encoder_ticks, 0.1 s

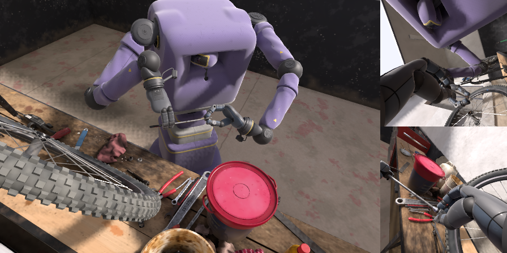R joints 46 46 -18 138 40 -103 47, 474 -264 221, 19 4 -98, 98 -1 19, 10, tips 17 27 105, 26 53 107, 7 53 107. L joints 92 5 -116 59 36 81 -3, 476 -112 211, 0 -100 0, 82 0 -57, 6, tips 17 -26 106, 26 -48 107, 7 -48 107. Torso joints 292. Camera 1004 -402 757, -65 27 -71, 32 94 7
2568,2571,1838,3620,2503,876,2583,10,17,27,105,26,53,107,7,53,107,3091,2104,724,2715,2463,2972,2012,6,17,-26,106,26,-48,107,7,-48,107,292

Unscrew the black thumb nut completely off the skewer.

2565,2571,1837,3620,2501,878,2583,0,22,62,87,26,28,92,7,38,100,3033,2130,746,2778,2603,2925,2170,0,17,-36,103,26,-42,103,7,-45,106,293
